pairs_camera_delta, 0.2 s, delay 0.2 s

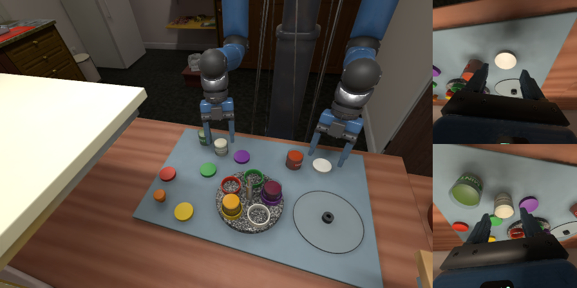R 12 -17 680, 9 89 44, 99 -7 -7, 64. L 309 33 609, -10 86 50, 80 37 -47, 68. Base. Camera 553, -10 -69 -72

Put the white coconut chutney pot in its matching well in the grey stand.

R: position x=+1 y=+9 z=+10 rotation rx=-0.1 ry=+0.0 rz=+0.0 | L: position x=+0 y=+0 z=+0 | base forward=+0 left=+0 turn_left=+0.0
